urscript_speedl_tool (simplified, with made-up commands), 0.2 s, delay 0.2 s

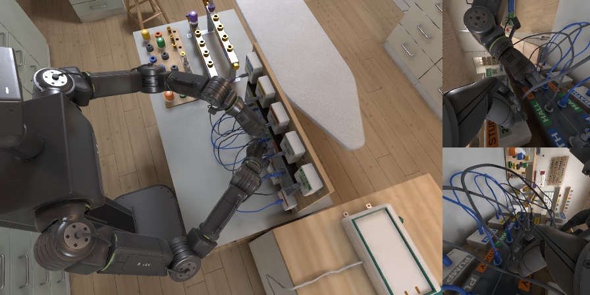R 156 837 341, 70 67 23, -32 0 95, 9, tips 13 24 104, 13 55 105, 5 36 62, -8 34 55, -18 33 50. L 135 754 406, 70 67 24, -33 0 94, 9, tips 14 -24 105, 13 -55 106, 5 -36 57, -8 -34 51, -18 -33 47. Base. Camera 1046, 0 92 40, 100 0 0

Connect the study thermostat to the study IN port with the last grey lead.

right: speedl(in_tool([-0.001, -0.002, -0.008, 0.00, 0.00, 0.00]), a=5)
right: rq_move(227)
right: set_thumb([0.000, 0.000, 0.000])
right: set_index([0.000, 0.000, 0.000])
right: set_middle([0.000, 0.000, 0.000])
right: set_ring([0.000, 0.000, 0.000])
right: set_little([0.000, 0.000, 0.000])
left: speedl(in_tool([-0.003, 0.002, -0.008, 0.00, 0.00, 0.00]), a=5)
left: rq_move(227)
left: set_thumb([0.000, 0.000, 0.000])
left: set_index([0.000, 0.000, 0.000])
left: set_middle([0.000, 0.001, 0.008])
left: set_ring([0.000, 0.000, 0.006])
left: set_little([0.000, 0.000, 0.000])
set_base([0.000, 0.000, 0.00])
